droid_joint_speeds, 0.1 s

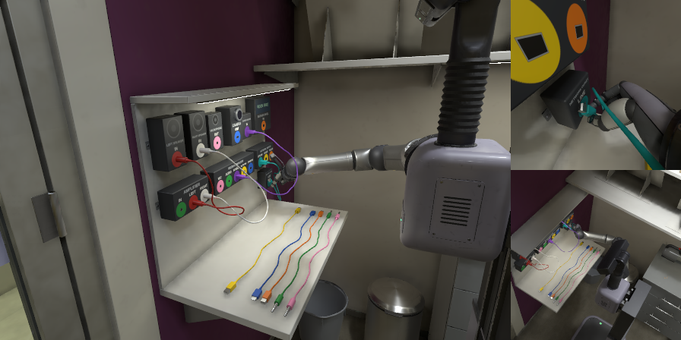R joints 55 65 117 87 21 67 -33, 610 -435 102, 75 -1 -66, -7 -100 -7, 1, tips 4 30 103, 14 49 105, 6 38 52, -8 36 47. Torso joints 802. Base. Camera 143 675 534, 42 -86 -30, -90 -43 -4

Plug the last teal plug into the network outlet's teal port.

[-0.17, 0.36, -0.02, 0.62, 0.00, 0.18, 0.28, 1.00, 0.000, 0.000, 0.000, 0.000, 0.000, 0.000, 0.000, 0.000, 0.000, 0.000, 0.000, 0.000, 0.000, 0.000, 0.000, 0.00]
